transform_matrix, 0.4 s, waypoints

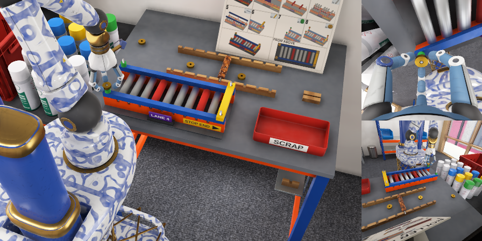R 329 92 103, -1 0 -100, -77 -64 1, 35, tips 0 -25 145, 23 12 146, -22 12 145. Base. Camera -529 -518 1077, 61 25 -75, 36 -93 -1
matrix: 0.636 -0.772 -0.009 0.329 -0.772 -0.636 0.000 0.092 -0.006 0.007 -1.000 0.103; gripper: 0.035; thumb: 0.000 -0.025 0.145; index: 0.023 0.012 0.146; middle: -0.022 0.012 0.145
base: 0.000 0.000 0.000

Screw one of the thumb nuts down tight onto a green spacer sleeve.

matrix: 0.996 0.094 -0.004 0.331 0.094 -0.996 -0.002 0.093 -0.005 0.001 -1.000 0.105; gripper: 0.039; thumb: 0.000 -0.027 0.146; index: 0.024 0.013 0.146; middle: -0.024 0.014 0.147
